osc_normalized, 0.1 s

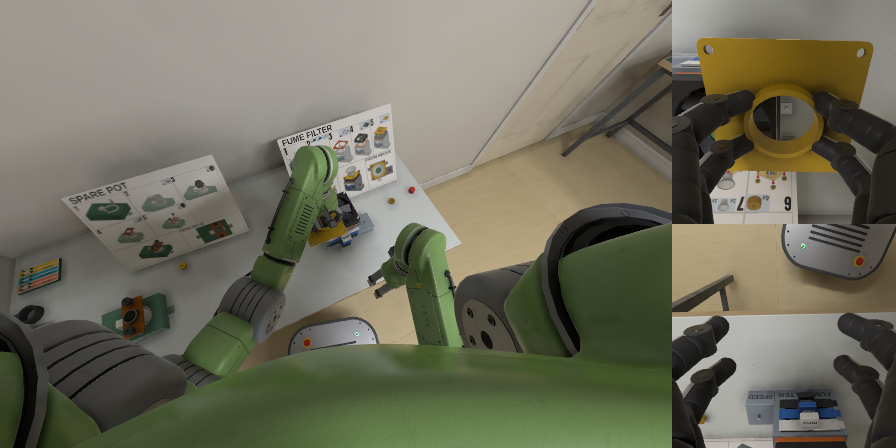R 232 -190 179, 1 0 -100, -26 97 0, 79, tips 18 -48 147, 18 47 146, -18 48 147, -18 -48 147. L 437 -25 195, -1 1 -100, -25 97 1, 40, tips 19 27 146, 18 -28 146, -18 -29 146, -18 29 146. Base. Camera 93 -11 859, 44 -7 -89, -17 -99 0

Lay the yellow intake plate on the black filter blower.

[0.003, -0.002, -0.001, 0.000, 0.000, 0.000, -0.26, 0.000, 0.000, 0.000, 0.000, 0.000, 0.000, 0.000, 0.000, 0.000, 0.000, 0.000, 0.000, 0.091, -0.085, 0.009, 0.000, 0.000, 0.000, 0.61, 0.000, 0.000, 0.000, 0.000, 0.000, 0.000, 0.000, 0.000, 0.000, 0.000, 0.000, 0.000, 0.000, 0.000, 0.000]
